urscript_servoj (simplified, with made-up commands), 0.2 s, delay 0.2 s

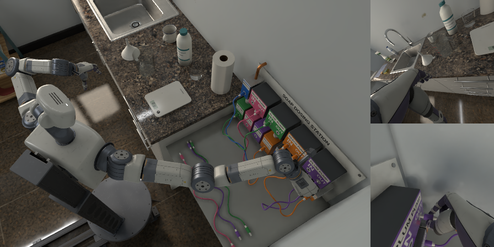R joints 58 68 6 36 -3 -71 86, 383 -957 230, 45 -37 -81, -64 -77 0, 3, tips 14 33 125, 16 57 126, 6 45 63, -10 43 56, -22 41 51. L joints 93 60 -60 140 80 -103 75, 402 198 272, 0 0 -100, -100 0 0, 96, tips 15 12 123, 21 -106 124, 4 -106 125, -13 -107 122, -28 -104 102. Torso joints 631. Base. Camera -152 -688 1375, 42 26 -87, 47 -88 -4
right: servoj([1.0148, 1.1812, 0.1003, 0.6287, -0.0484, -1.2311, 1.4924])
right: rq_move(247)
right: set_thumb([0.014, 0.033, 0.125])
right: set_index([0.016, 0.057, 0.126])
right: set_middle([0.006, 0.045, 0.063])
right: set_ring([-0.010, 0.043, 0.056])
right: set_little([-0.022, 0.041, 0.051])
left: servoj([1.6269, 1.0423, -1.0412, 2.4406, 1.3895, -1.7910, 1.3018])
left: rq_move(0)
left: set_thumb([0.015, 0.012, 0.123])
left: set_index([0.021, -0.106, 0.124])
left: set_middle([0.004, -0.106, 0.125])
left: set_ring([-0.013, -0.107, 0.122])
left: set_little([-0.028, -0.104, 0.102])
set_torso([0.631])
set_base([0.000, 0.000, 0.0000])

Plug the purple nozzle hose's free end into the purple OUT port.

right: servoj([1.0496, 1.1747, 0.0813, 0.6046, -0.0633, -1.2187, 1.4912])
right: rq_move(255)
right: set_thumb([0.018, 0.061, 0.114])
right: set_index([0.022, 0.029, 0.113])
right: set_ring([-0.010, 0.043, 0.055])
right: set_little([-0.021, 0.041, 0.051])
left: servoj([1.6262, 1.0423, -1.0418, 2.4395, 1.3885, -1.7903, 1.3008])
set_base([0.000, 0.000, 0.0003])
